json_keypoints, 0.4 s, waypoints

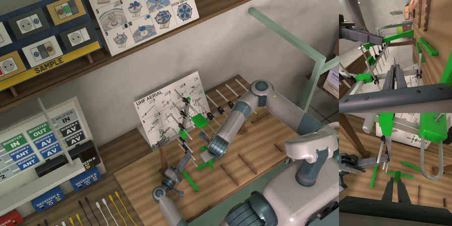R 502 78 195, 40 -12 -91, 2 -99 14, 14. L 590 131 145, 35 -92 17, 1 -18 -98, 7. Base. Camera -243 660 1666, 57 -30 -77, -53 -85 -6
{"right": {"points": [454.5, 92.8, 304.5, 501.7, 95.0, 192.9, 502.4, 61.6, 197.6]}, "left": {"points": [548.8, 241.6, 124.6, 590.5, 128.5, 131.8, 590.3, 133.2, 157.9]}, "base": [0.0, 0.0, 0.000]}

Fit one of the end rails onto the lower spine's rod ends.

{"right": {"points": [457.0, 140.1, 278.4, 516.9, 132.4, 174.2, 517.1, 112.7, 177.7]}, "left": {"points": [547.8, 242.5, 121.5, 589.5, 130.0, 131.0, 589.5, 133.4, 150.7]}}
